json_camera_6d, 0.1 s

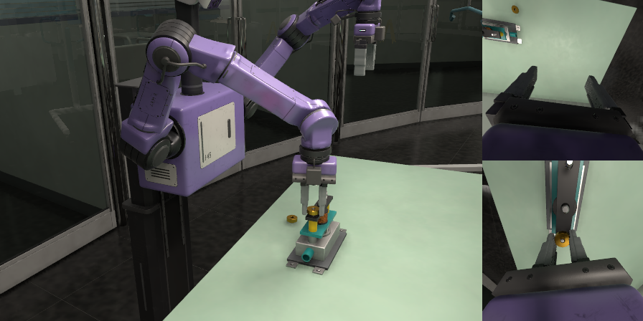R 166 111 1065, 3 94 35, 98 4 -19, 27. L 348 -261 1305, 3 94 35, 47 -32 82, 94. Base. Camera 609, -3 -94 -35
{"right": {"position": [0.166, 0.111, 1.065], "rotation": [0.190, -0.351, 0.917, 0.981, 0.041, -0.187], "gripper": 0.027}, "left": {"position": [0.348, -0.261, 1.305], "rotation": [-0.882, -0.142, 0.450, 0.471, -0.316, 0.823], "gripper": 0.094}, "base": [0.000, 0.000, 0.000]}

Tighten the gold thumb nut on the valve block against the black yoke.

{"right": {"position": [0.166, 0.111, 1.064], "rotation": [0.568, -0.297, 0.767, 0.823, 0.179, -0.540], "gripper": 0.023}, "left": {"position": [0.348, -0.260, 1.305], "rotation": [-0.881, -0.142, 0.451, 0.472, -0.316, 0.823], "gripper": 0.094}, "base": [0.000, 0.000, 0.000]}
